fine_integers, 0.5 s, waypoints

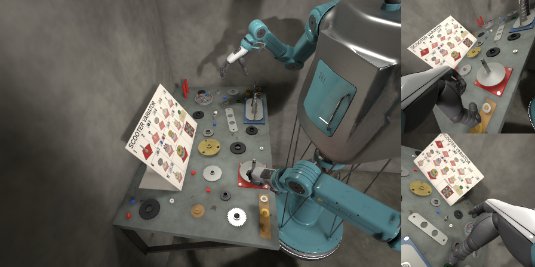R 342 -387 237, 0 0 -100, 100 -5 0, 96, tips 15 -12 123, 21 106 124, 4 106 125. L 360 166 102, -9 -11 -99, -74 67 -1, 30, tips 16 -16 107, 16 -79 109, 6 -44 75. Base. Camera 538 545 757, 2 -73 -69, -99 9 -12
34195,-38734,23697,-22734,-21655,1,9600,1501,-1200,12308,2122,10562,12426,404,10632,12533,36021,16568,10224,12217,-27551,1004,2984,1610,-1639,10732,1559,-7880,10901,632,-4365,7459,0,0,0

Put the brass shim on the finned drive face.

34196,-38738,23699,-22737,-21656,10,9600,1500,-1198,12309,2123,10560,12426,403,10630,12534,36295,22060,5004,10781,-27429,1114,2647,1609,-1756,10676,1612,-7482,10771,634,-4368,7476,4,17,2
